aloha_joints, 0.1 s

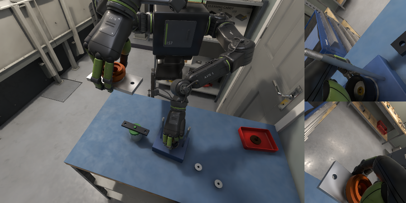R joints 113 22 -76 56 59 -104 42, 620 -242 409, -7 -15 -99, 92 -39 -1, 53, tips 15 12 124, 24 80 125, 6 80 125, -10 43 56, -22 42 51. L joints 93 2 -107 68 62 -58 54, 606 -58 78, 7 18 -98, -92 39 0, 52, tips 15 -11 124, 24 -78 126, 7 -78 125, -11 -43 56, -22 -42 51. Torso joints 456. Base. Camera 908 -154 639, -67 2 -74, 0 100 2
[1.624, 0.033, -1.871, 1.189, 1.081, -1.007, 0.937, 0.54, 0.015, -0.011, 0.124, 0.024, -0.078, 0.126, 0.007, -0.078, 0.125, -0.011, -0.043, 0.056, -0.022, -0.042, 0.051, 1.970, 0.392, -1.318, 0.971, 1.024, -1.818, 0.739, 0.55, 0.015, 0.012, 0.124, 0.024, 0.080, 0.125, 0.006, 0.080, 0.125, -0.010, 0.043, 0.056, -0.022, 0.042, 0.051, 0.456, 0.000, 0.000, 0.000]

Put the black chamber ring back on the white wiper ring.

[1.614, 0.031, -1.874, 1.185, 1.071, -1.001, 0.942, 0.39, 0.016, -0.020, 0.124, 0.024, -0.073, 0.125, 0.006, -0.074, 0.124, -0.011, -0.043, 0.056, -0.021, -0.041, 0.051, 1.971, 0.391, -1.318, 0.969, 1.024, -1.819, 0.738, 0.40, 0.015, 0.027, 0.122, 0.024, 0.074, 0.125, 0.005, 0.072, 0.124, -0.010, 0.043, 0.056, -0.021, 0.041, 0.051, 0.456, 0.000, 0.000, 0.000]
